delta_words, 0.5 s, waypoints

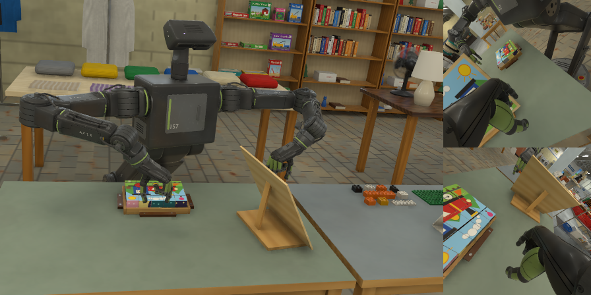R -131 639 1310, 0 100 -1, 97 0 23, 33, tips 15 13 125, 15 80 126, 6 43 74, -10 40 66, -21 39 59. L 276 637 1595, 0 100 0, 97 0 23, 34, tips 15 -13 125, 15 -80 125, 6 -43 74, -9 -41 65, -22 -39 60. Base. Camera 742, 4 33 94, 99 -11 0

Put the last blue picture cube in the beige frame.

done
